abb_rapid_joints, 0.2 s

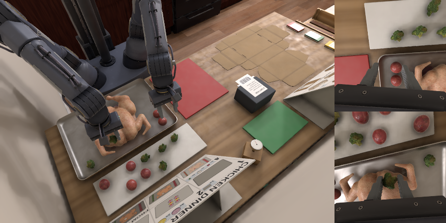R joints -12 30 -6 95 -20 60 26, 483 -187 90, 0 0 -100, -15 -99 0, 32. L joints -36 39 -17 89 -12 53 19, 511 48 96, 14 -2 -99, -15 -99 0, 52. Torso joints 491. Base. Camera 904 -173 742, -50 28 -82, 56 82 -7
T_ROB_R: MoveAbsJ [-12.2,29.5,-5.6,94.8,-20.0,59.7,26.4], vmax, fine, tool0;
T_ROB_R: g_MoveTo 31.6;
T_ROB_L: MoveAbsJ [-35.5,39.3,-17.1,89.0,-12.0,53.1,19.1], vmax, fine, tool0;
T_ROB_L: g_MoveTo 51.7;
Set_torso [491.4];
Set_base [0.0,0.0,0.0];

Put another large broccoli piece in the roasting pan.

T_ROB_R: MoveAbsJ [-7.2,25.0,-7.2,98.8,-20.2,57.9,21.2], vmax, fine, tool0;
T_ROB_R: g_MoveTo 29.3;
T_ROB_L: MoveAbsJ [-36.4,46.3,-15.6,80.3,-11.2,53.9,20.1], vmax, fine, tool0;
